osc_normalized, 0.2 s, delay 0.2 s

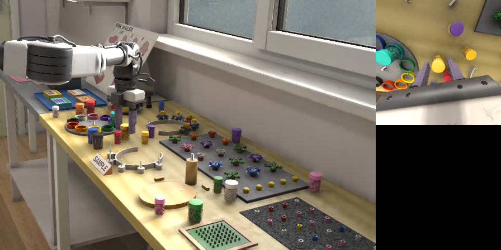R 741 -211 38, -1 0 -100, 1 -100 0, 44. Base. Camera -212 -1168 488, 76 57 -31, 62 -79 5

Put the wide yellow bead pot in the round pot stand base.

[0.000, 0.000, 0.000, 0.000, 0.000, 0.000, 0.56, 0.000, 0.000, 0.000]
